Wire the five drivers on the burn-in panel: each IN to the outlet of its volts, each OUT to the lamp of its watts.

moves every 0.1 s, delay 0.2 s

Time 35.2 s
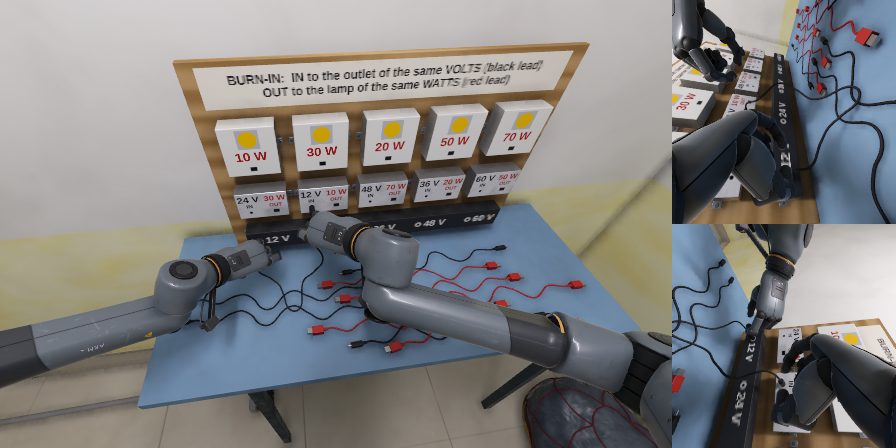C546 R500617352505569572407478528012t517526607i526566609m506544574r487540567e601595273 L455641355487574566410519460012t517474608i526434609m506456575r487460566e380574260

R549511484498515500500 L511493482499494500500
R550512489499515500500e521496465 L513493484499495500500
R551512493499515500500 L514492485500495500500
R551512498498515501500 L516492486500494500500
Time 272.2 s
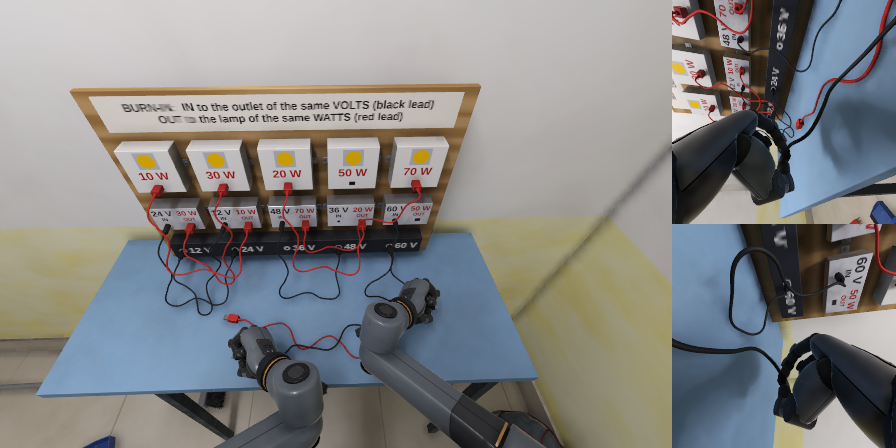C546 R557659340571571502517480596002t517533607i525557609m506545564r486543557e578621247 L450658309430571498522519404002t517467607i525442609m506456566r487458558e421621229

R500472490i500495497m500501500 L499472506t501493498r500500499e518504491
R500491496t501505498i499494497m500500499 L499491503t501492497i499508495e507502497
Ri500495497 Lt501494498i499507496
Rt501502499i500497498 Lt501497499i500504498
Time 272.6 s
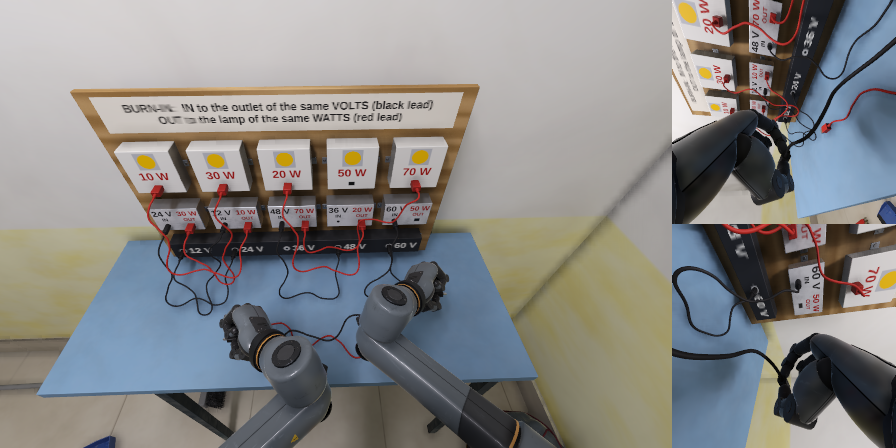C546 R557644336570571502517480597002t517533607i525557609m506545565r486543557e580620246 L450644311430571497522519404002t517467607i525443609m506455564r486458557e428622225

Rm500500501r500499501
L501500499m500500501r500500501
Lt501497499
Lm500501502
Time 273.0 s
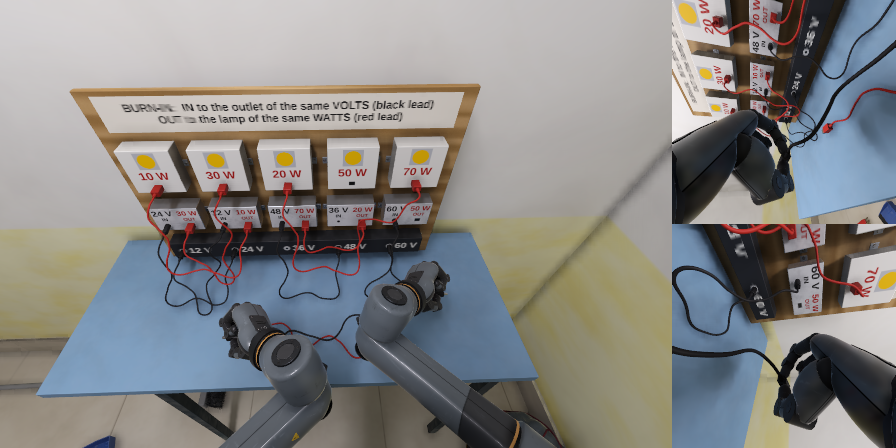C546 R557644336571571502517480596002t517532607i525557609m506545564r487542557e580620246 L450644311429571497522519404002t517467607i525443609m506455564r486458557e428622224

hold
hold
hold
hold
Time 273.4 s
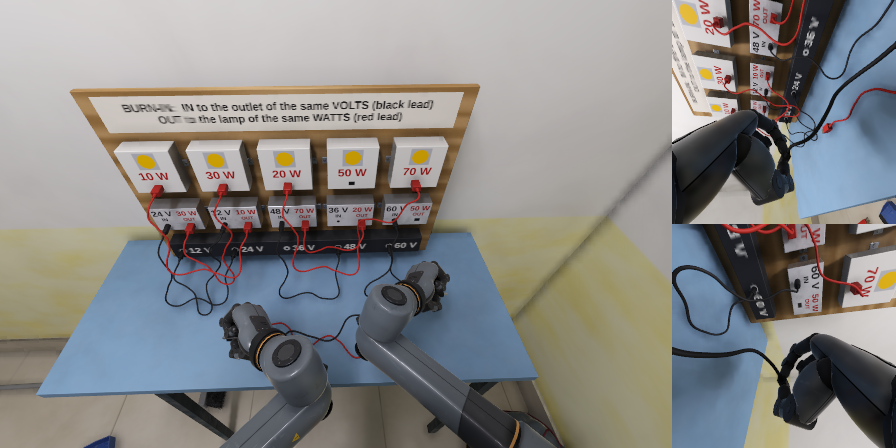C546 R557644336571571502517480596003t517532607i525557608m506545565r487542558e580620246 L450644311429571498522519404002t517467607i525443609m506456566r487458558e428622224

hold
hold
R496492496500493500500 L500497503500507500500
R491485492500485500500 L501494506500515500500
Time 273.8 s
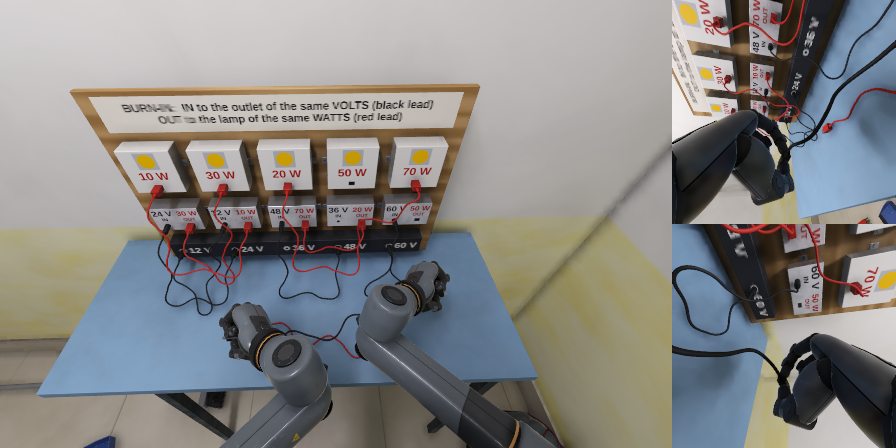C546 R557644336571571502517480596003t517532607i525557608m506545565r487542558e580620246 L450644311429571498522519404001t517467608i525443609m506456566r487458558e428622224

R482484489500482500500 L502495509500518500500
R474488490499482500500t500504499i500496498 L502497512500518500500t501496499
R470493496499482500500t500503500i500497499 L503498516500518499500t501495499i500505497m500499499
R468497503499482500500 L503499519500518499500t501494498i499506496m500499498r500500499
